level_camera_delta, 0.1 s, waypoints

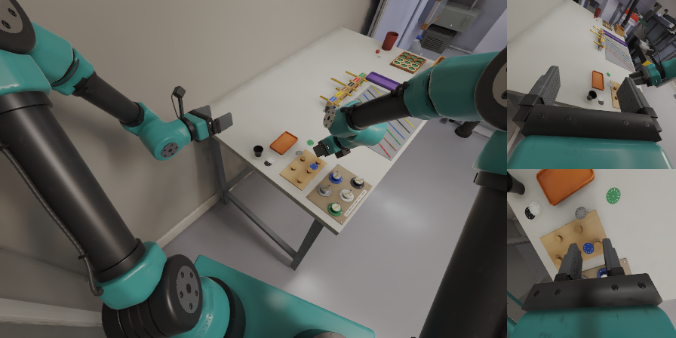R 236 602 514, -31 88 37, 84 7 53, 36. L -111 485 546, 69 16 70, 72 -26 -65, 94. Camera 691, 0 81 58, 100 0 0

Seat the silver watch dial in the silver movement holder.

R440530549496477484500
